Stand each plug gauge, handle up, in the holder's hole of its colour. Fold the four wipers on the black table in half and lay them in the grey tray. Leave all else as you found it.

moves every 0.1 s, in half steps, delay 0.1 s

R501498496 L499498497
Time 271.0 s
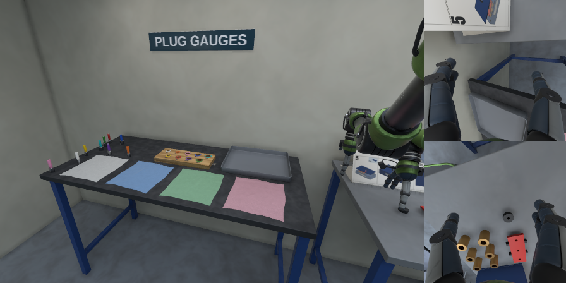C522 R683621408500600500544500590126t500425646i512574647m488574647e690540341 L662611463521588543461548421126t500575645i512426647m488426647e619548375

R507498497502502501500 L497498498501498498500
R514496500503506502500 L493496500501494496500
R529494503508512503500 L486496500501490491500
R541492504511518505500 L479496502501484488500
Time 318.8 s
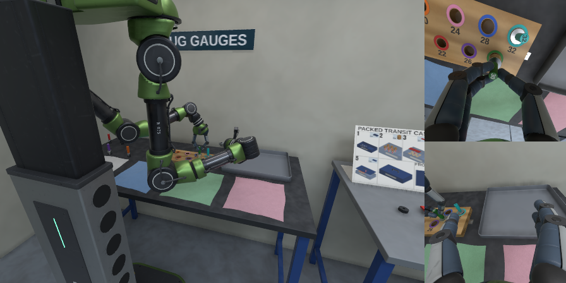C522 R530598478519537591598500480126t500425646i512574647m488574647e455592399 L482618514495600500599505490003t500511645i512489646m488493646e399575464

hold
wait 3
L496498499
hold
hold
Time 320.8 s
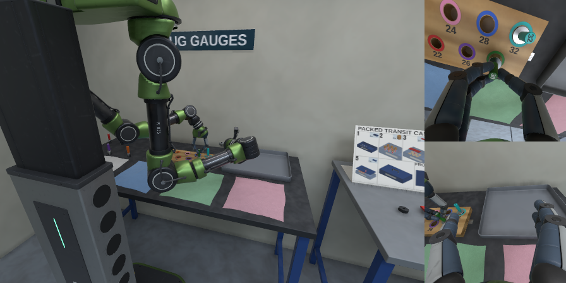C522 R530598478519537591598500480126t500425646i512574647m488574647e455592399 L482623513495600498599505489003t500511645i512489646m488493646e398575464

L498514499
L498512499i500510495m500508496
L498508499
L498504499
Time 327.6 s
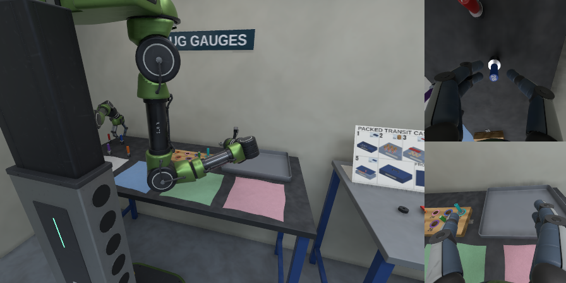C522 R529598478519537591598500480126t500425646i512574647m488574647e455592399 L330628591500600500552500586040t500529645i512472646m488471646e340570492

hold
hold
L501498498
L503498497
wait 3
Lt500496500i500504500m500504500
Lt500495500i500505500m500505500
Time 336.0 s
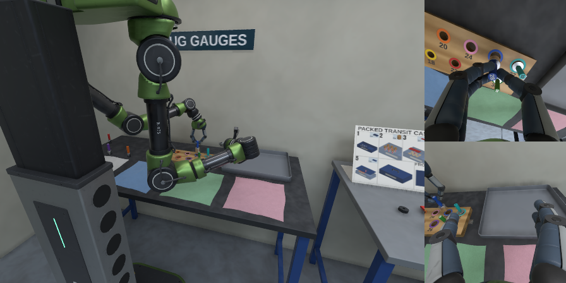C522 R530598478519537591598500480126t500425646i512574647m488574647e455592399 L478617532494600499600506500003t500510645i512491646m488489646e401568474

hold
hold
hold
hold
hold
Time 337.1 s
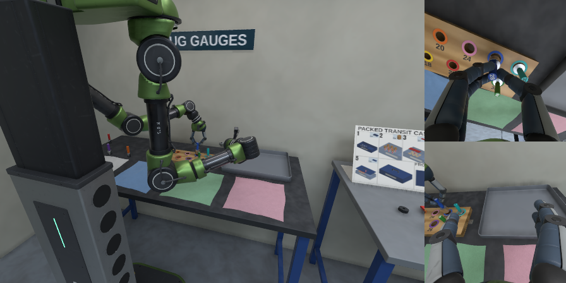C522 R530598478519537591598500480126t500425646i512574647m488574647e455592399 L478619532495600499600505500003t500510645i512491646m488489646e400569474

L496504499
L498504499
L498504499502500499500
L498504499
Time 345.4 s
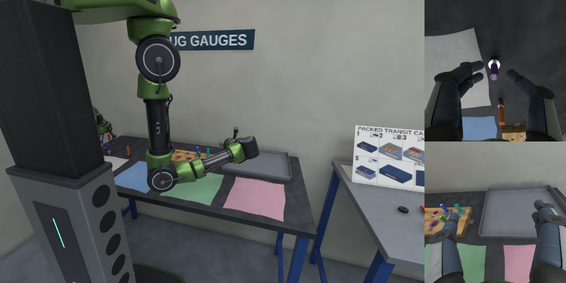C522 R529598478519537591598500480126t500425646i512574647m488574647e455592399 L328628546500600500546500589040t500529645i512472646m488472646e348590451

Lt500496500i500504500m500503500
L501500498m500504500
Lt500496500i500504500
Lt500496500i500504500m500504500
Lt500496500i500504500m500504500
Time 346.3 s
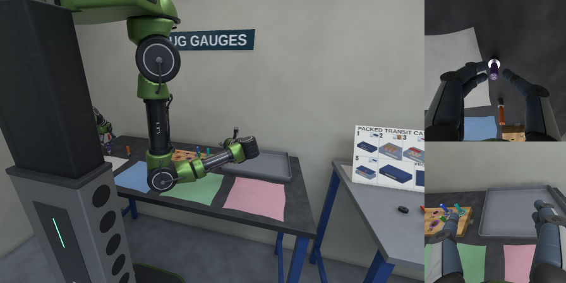C522 R529598478519537591598500480126t500425646i512574647m488574647e455592399 L329628546500600500546500589023t500520645i512480646m488480646e348590451

Lt500496500i500504500m500504500
Lt500496500i500504500m500504500
Lt500496500i500504500m500504500
Lt500496500i500504500m500504500
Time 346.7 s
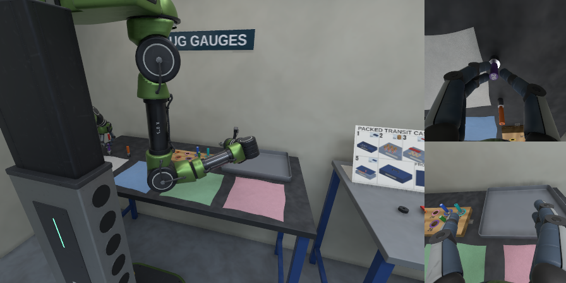C522 R529598478519537591598500480126t500425646i512574647m488574647e455592399 L329628546500600500546500589014t500516645i512485646m488484646e348590451

Lt500496500i500504500m500504500
Lt500496500i500504500m500504500
Lt500498500i500504500m500504500
L499498498t500499500i500500501m500499500
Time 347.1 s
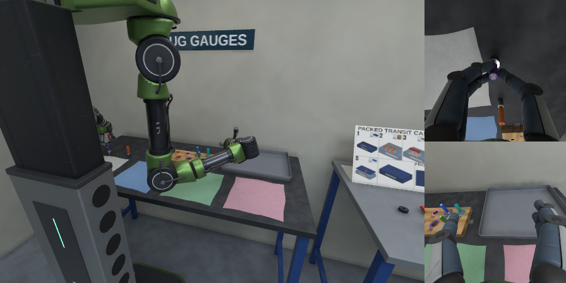C522 R529598478519537591598500480126t500425646i512574647m488574647e455592399 L329628546500600500546500589007t500512646i512489647m488488646e348590451

Lt500496498i500502499m500502499
Lt500492496i500505497m500505497
Lt500489495i500508496m500508497
hold
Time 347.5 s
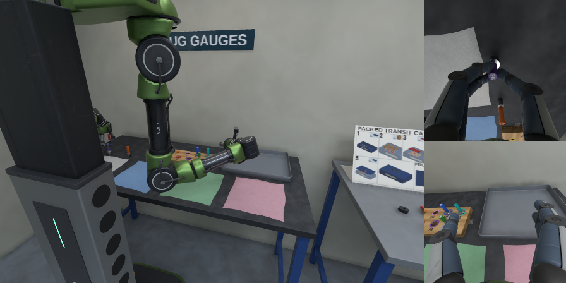C522 R529598478519537591598500480126t500425646i512574647m488574647e455592399 L328628546500600500546500589005t500511645i512489646m488489646e348590451

Lt500492497
hold
hold
hold
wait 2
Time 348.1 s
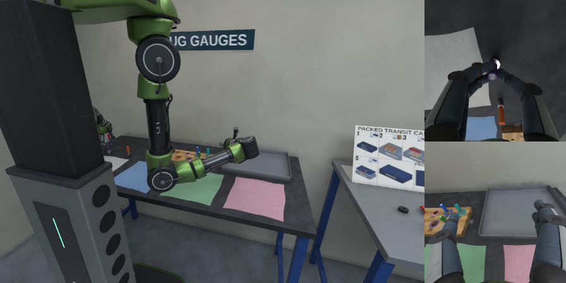C522 R529598478519537591598500480126t500425646i512574647m488574647e455592399 L328628546500600500546500589004t500510644i512490646m488489646e348590451

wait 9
L499488498
L499476498
L499458498
L501446498
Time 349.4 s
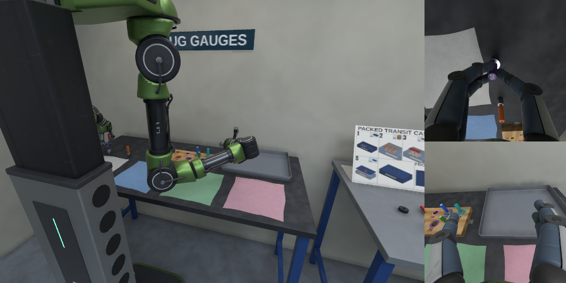C522 R529598478519537591598500480126t500425646i512574647m488574647e455592399 L328626546500600500546500589004t500510644i512490646m488489646e348590451

L499428498
L503416497
L513406496500502500500
L531406493500508500500
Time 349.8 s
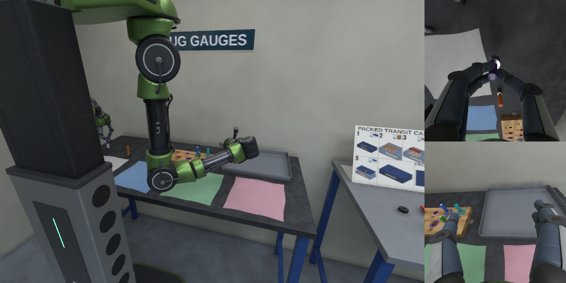C522 R529598478519537591598500480126t500425646i512574647m488574647e455592399 L329613546500600500546500589004t500510644i512490646m488489646e347590454

L563430486500516500500
L592458480499522498500
L611484474498528499500
L617494472498530499500
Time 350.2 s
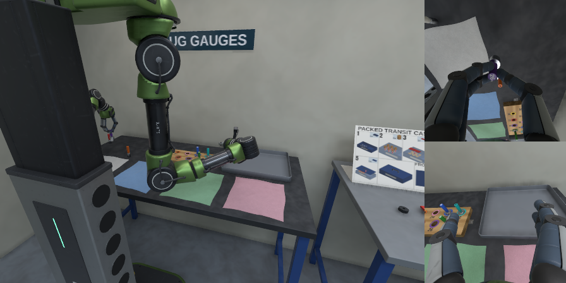C522 R529598479519537591598500480126t500425646i512574647m488574647e455592399 L341602544500600500555500584004t500510644i512490646m488489646e348589456

L617498474500530500500
L615498473500528500500
L616498475499530498500
L616498475499530498500
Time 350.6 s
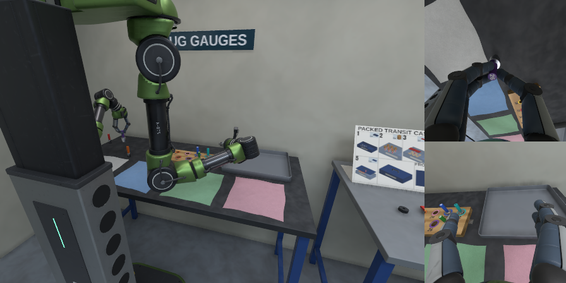C522 R529598478519537591598500480126t500425646i512574647m488574647e455592399 L362602540499600500569501573004t500510644i512490646m488489646e353590453

L617500474499532498500
L617498472499530498500
L617498472499530498500
L616498475499530498500
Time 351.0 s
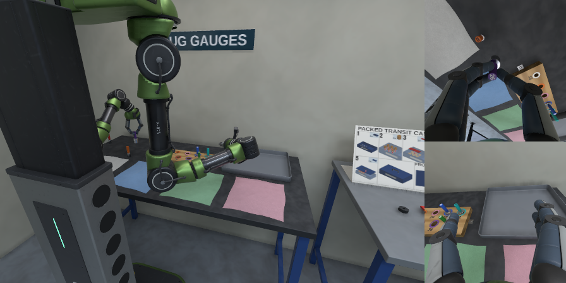C522 R530598478519537591598500480126t500425646i512574647m488574647e455592399 L383602535499600500581501558004t500510644i512490646m488489646e357590452

L616498475501530498500
L616498475501530498500
L616498475500530500500
L616498475500528500500
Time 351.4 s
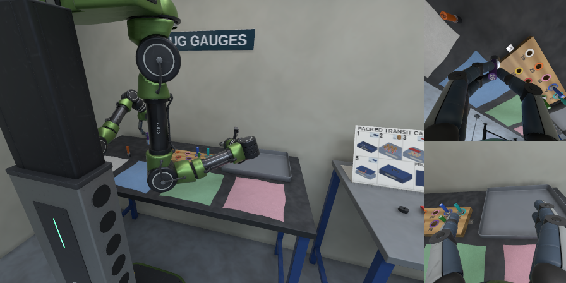C522 R530598478519537591598500480126t500425646i512574647m488574647e455592399 L404602531500600500591500542004t500510644i512490646m488489646e362590453

L616498475499528498500
L615496473499526498500
L615496473499526498500
L615496473500526500500
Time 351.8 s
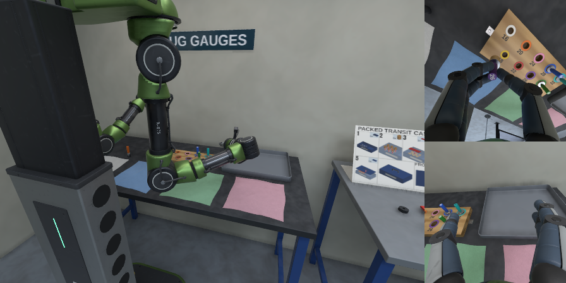C522 R530598478519537591598500480126t500425646i512574647m488574647e455592399 L425602527499600500597501526004t500510644i512490646m488489646e369588457

L616498475499524502500
L616498475499522502500
L616498475499522502500
L612500476499520502500
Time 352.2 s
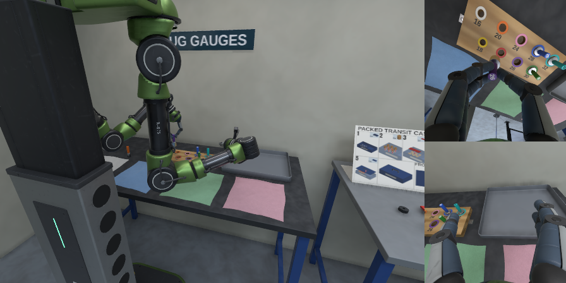C522 R530598478519537591598500480126t500425646i512574647m488574647e455592399 L446602523497600499599503511004t500510644i512490646m488489646e379584461

L600514477501518502500i500508497m500508497
L582530480501516502500
L550548486
L523558493
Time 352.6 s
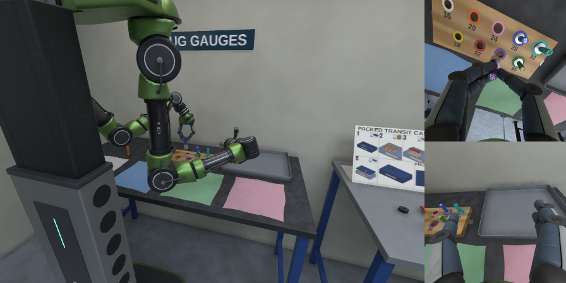C522 R530598478519537591598500480126t500425646i512574647m488574647e455592399 L463606519495600499600505500004t500510645i512490646m488489646e389580464

L503558497
L498552499
L498538499
L498528499
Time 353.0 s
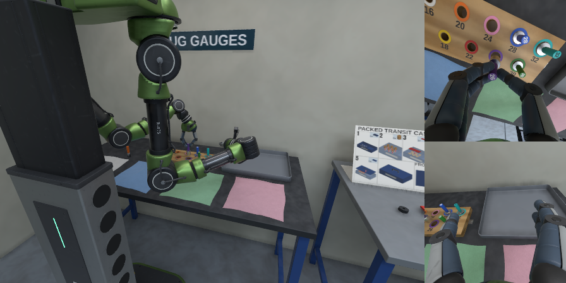C522 R530598478519537591598500480126t500425646i512574647m488574647e455592399 L465616519495600499600505499004t500510645i512490646m488489646e389580463

L498516499
L498506499
hold
hold
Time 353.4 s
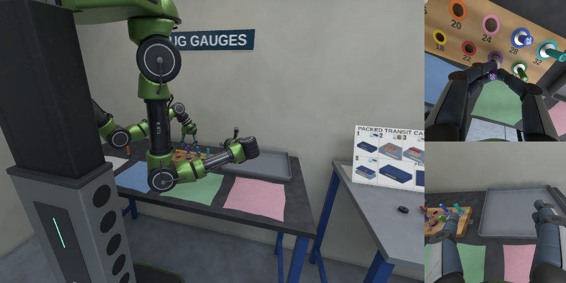C522 R530598478519537591598500480126t500425646i512574647m488574647e455592399 L465619519495600499600505499004t500510645i512490646m488489646e388581462

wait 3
L496496499
hold
hold
L498498499
hold
hold
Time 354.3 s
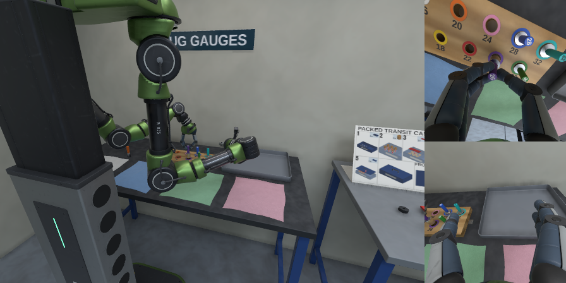C522 R530598478519537591598500480126t500425646i512574647m488574647e455592399 L465619519495600499600505499004t500510645i512490646m488489646e388581462

L499500498
L499504498
L499506498
L498506499
L498504499
